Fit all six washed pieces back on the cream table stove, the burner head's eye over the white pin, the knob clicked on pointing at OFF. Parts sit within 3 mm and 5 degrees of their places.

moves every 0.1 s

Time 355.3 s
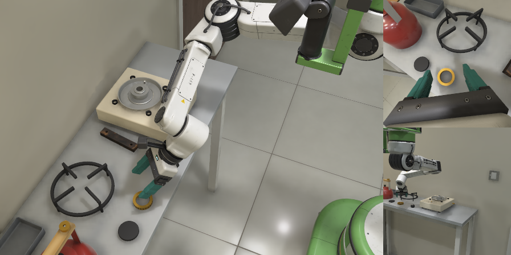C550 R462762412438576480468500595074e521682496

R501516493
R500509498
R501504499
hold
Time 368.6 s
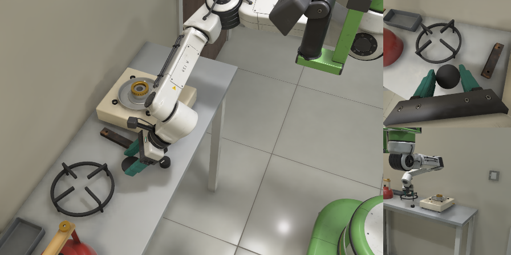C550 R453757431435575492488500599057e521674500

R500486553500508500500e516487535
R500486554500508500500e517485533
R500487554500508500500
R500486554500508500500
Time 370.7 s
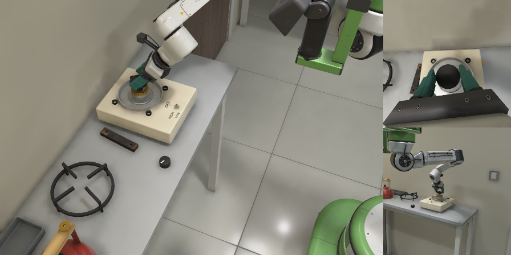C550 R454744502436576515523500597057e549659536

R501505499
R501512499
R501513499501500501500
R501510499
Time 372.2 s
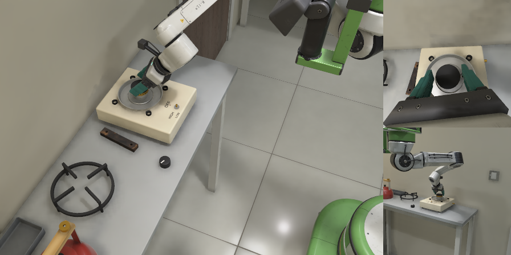C550 R454750501436575516523499597068e548663536

hold
R500488500
R501478499e503481501
R502478495500499500500
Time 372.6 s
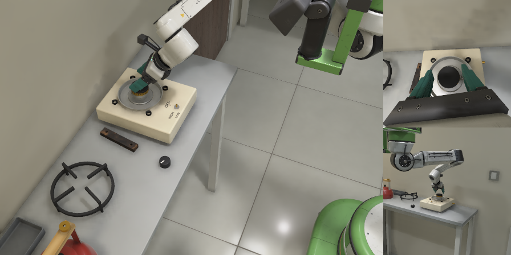C550 R454744501436575516523500597068e548659536

R505487487500497500500
R511495472500493499500
R517501458499489499482
R520505450499487499500
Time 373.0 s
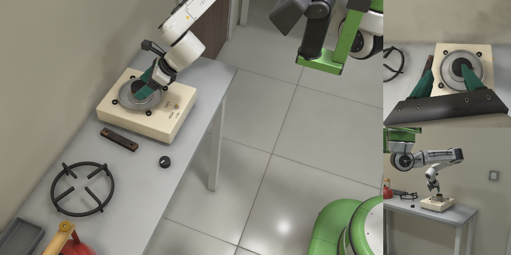C550 R460743488435576507511500599068e548657536

R521508448500486499500e489503491
R521511446500486498500e486503488
R521513447500486498500e485508487
R522517449500486498500e484515486
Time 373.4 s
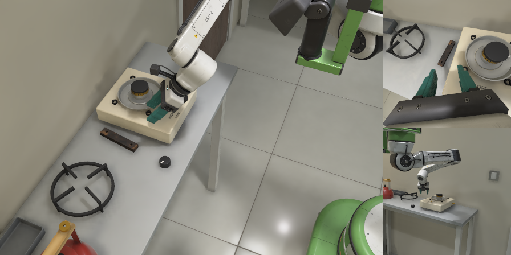C550 R469748465437577494491500600050e543660531

R521520451500487499500e483517484
R519527454500488499500
R517530459500489499500
R513527471500492499500
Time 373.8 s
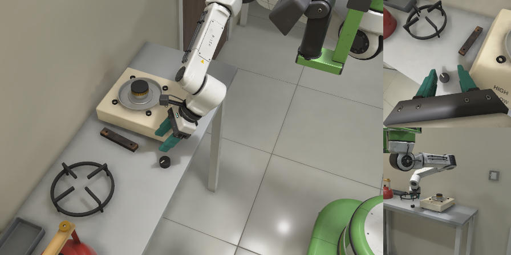C550 R476759446440578484474500597050e536669524

R508522483500496499500
R503514492500498500500e496510494
R501509498
hold
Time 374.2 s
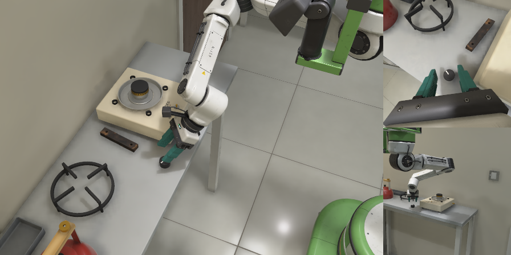C550 R478765444441579482471500596050e534675521

hold
hold
R497511499
R494523498
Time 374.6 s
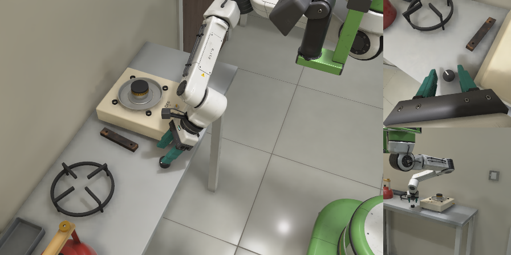C550 R477768443441579482471500596050e534676521

R495526498
R498520499500500500460e499515494
R500513500500500500460e499507496
R501506500500500500460
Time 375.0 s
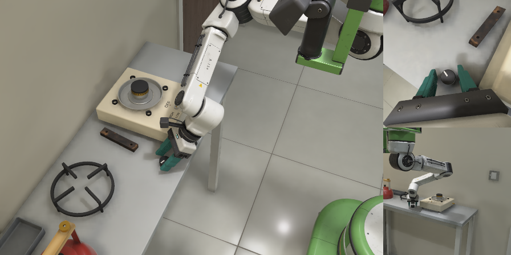C550 R476776443441579482471500596050e533683518

hold
hold
R500499500500500500460
R500500500500500500465
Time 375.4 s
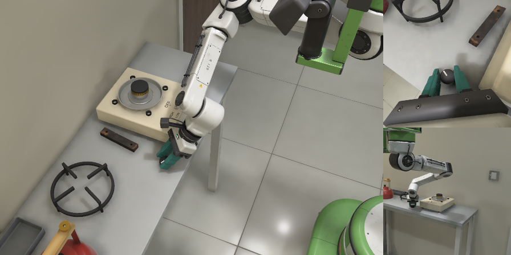C550 R476776443441579482471500596034e533683518

hold
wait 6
R500488502500502500500
R501474506500505500500
R502462513500509500500e504477511
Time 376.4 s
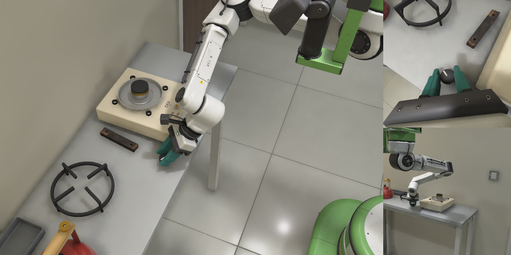C550 R476771444440579484475500597034e534680520

R503458520500514500500e506475513
R504458525500517500500e508477513
R504463526500519500500e507481510
R504471526500519500500
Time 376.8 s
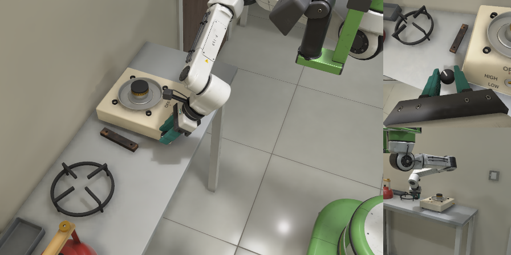C550 R478754454438579498498500600034e537671526

R504479526500519500500
R505486527500520500500
R505491527501520500500
R505496527501519500500
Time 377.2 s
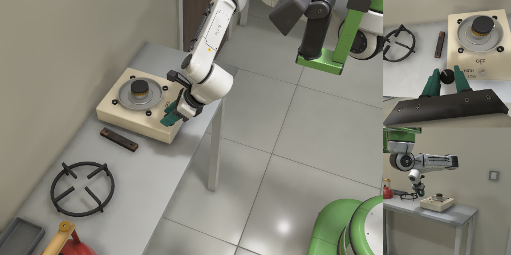C550 R480747465440579516526500597034e540669529

R505499527500519500500e503500504
R506500526500519500500e502502501
R506499526501519500500
R506500526500519500500
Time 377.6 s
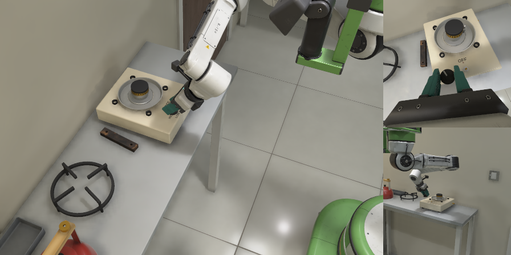C550 R482747477447579532552500586034e541670530

R506500526500519500500
R507500525500519500500
R506501522500517500500
R505505516500512500500
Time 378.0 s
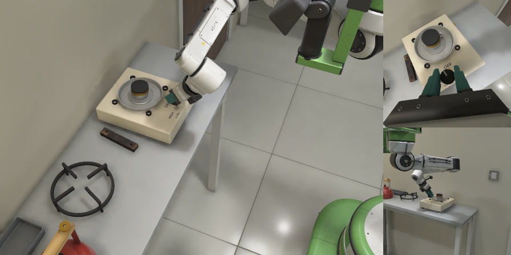C550 R485747487457579544573501569034e543673532

R503508510501507500500
R501508505
R500506501500501500500
R500503500
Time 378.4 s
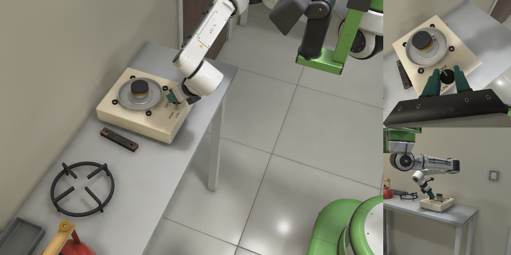C550 R485750490461579548577500564034e543675532

R500501499
hold
R500500500
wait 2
R500506500500499499500
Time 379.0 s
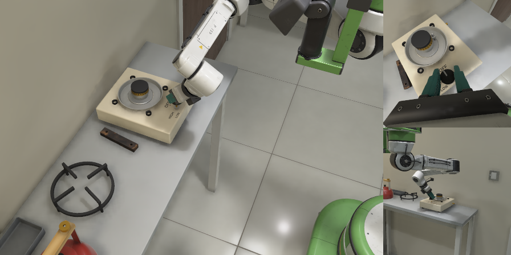C550 R485751490461579548577500563034e543676531

R499512501
R499514501
R500511500
R501510500
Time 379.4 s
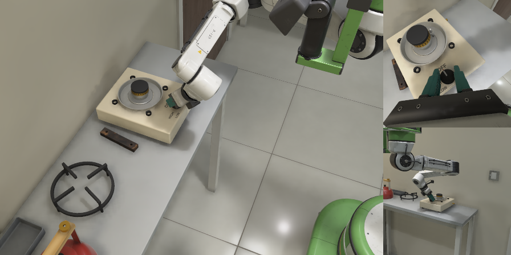C550 R485756490461579547577500564034e543679531

R500509500
R500509500
R500512500
hold
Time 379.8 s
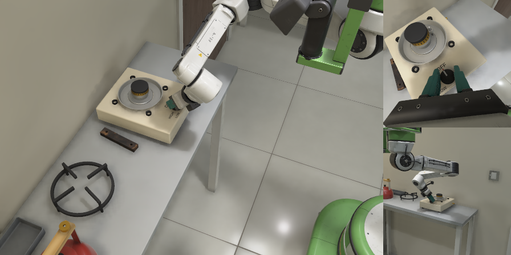C550 R485758490460578548577500564034e543680530

R500511500
hold
hold
R500506500
R500502500
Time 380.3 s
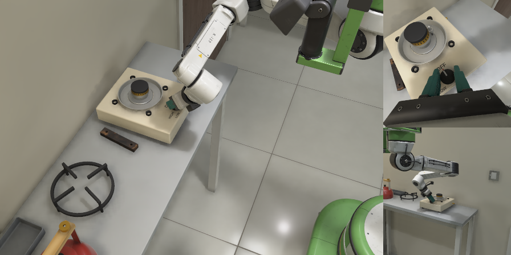C550 R485758490460578548577500564034e543680530

R500499500
R500497500
hold
R500496500
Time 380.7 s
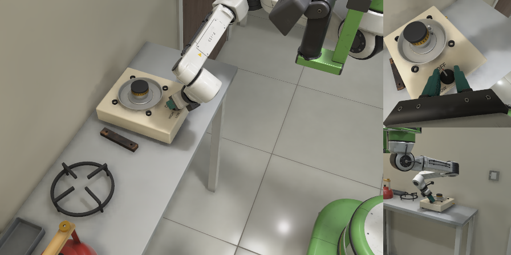C550 R485758490461579547577500564034e544680531

hold
hold
R500497500501500500510
R500498500
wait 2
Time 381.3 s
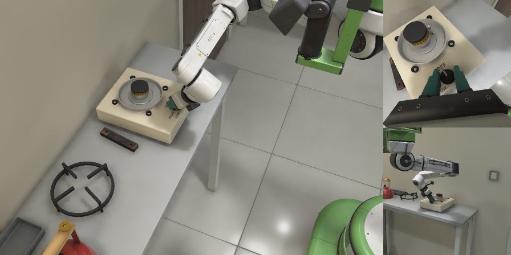C550 R485758490461579547577500564034e543680531

hold
hold
R501501499
hold
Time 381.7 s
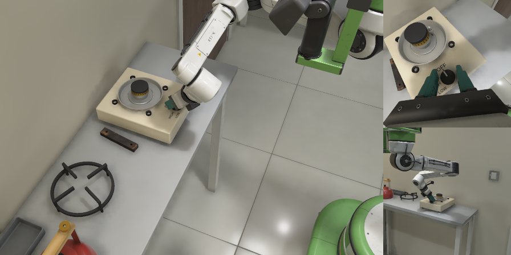C550 R485758490461579548577499564044e543680531

hold
hold
R500489500
R500479499e499483503
R496481496500497500500e498485501
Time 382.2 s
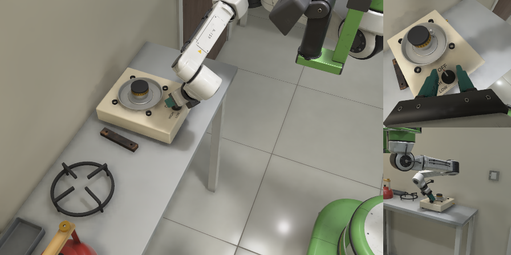C550 R485754490461579548577499564044e543677531

R492490492500494500500e497491499
R485496485500489500500
R478498478500484500480
R475499474500481501500
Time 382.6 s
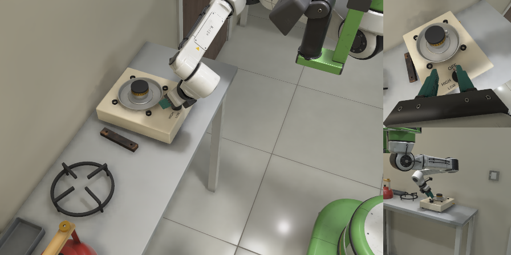C550 R479751484454579541566499575044e540674529

R475499473500481501500
R475499473500481501500
R474499473500481501500
R475499473500480500500
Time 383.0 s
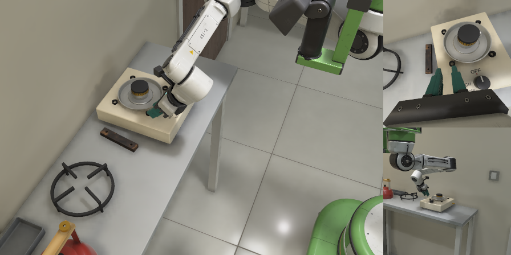C550 R468751472444578527542499591024e536673525

R475499473500480500500
R476500473499481501500e492497490
R476500472499481501500e492495491
R476499473500480501500
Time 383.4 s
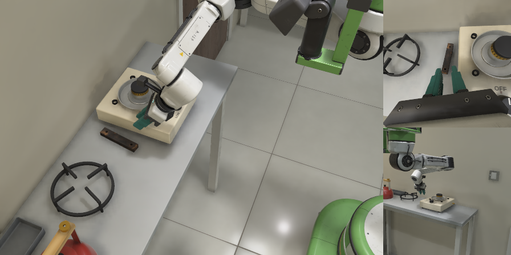C550 R457751461438578510515500599024e533671520

R476499473500480501500
R476500473499481500500
R477500472499481500500
R478501472500480500500
